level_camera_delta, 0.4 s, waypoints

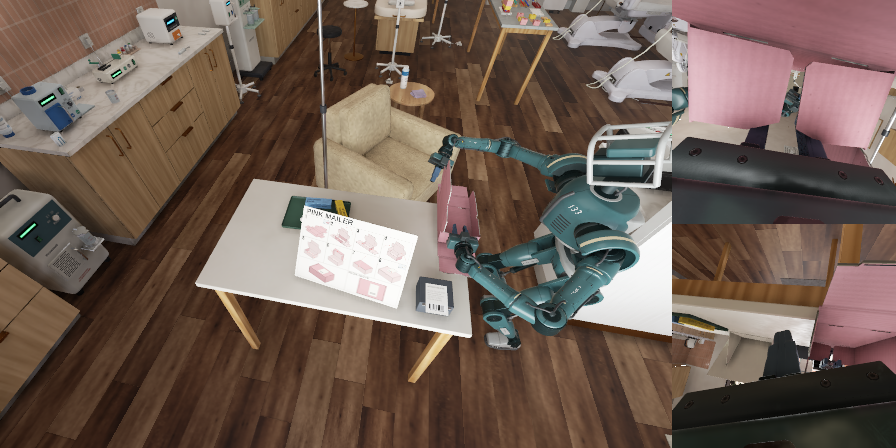R 478 1014 1142, -41 60 -68, 91 36 -23, 0. L 525 1008 826, 20 18 96, -98 -3 20, 31. Base. Camera 1929, 0 76 64, 100 0 0

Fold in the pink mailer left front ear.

R498502496500500500500 L500512500500500498503 B500500500
